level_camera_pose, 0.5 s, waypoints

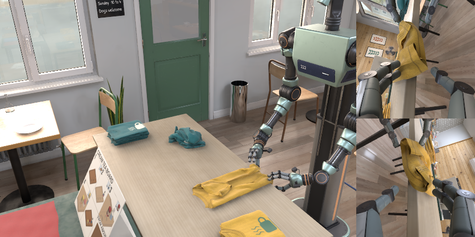R 377 1032 1518, -35 26 -90, -30 -94 -15, 69, tips 0 -44 145, 12 43 146, -12 43 146. L 445 1048 1383, -94 26 24, 30 94 16, 62, tips 0 40 145, 12 -39 147, -12 -39 147. Base. Camera 1035, -2 43 90, 100 4 0
R594758629465526410470406485069t500500500i500500500m500500500 L611762596406526524530594516062t500500500i500500500m500500500 B500500500

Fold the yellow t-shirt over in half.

R591759623465526410470406485067t500503500i500498500m500498500 L604762598406526524530594516062
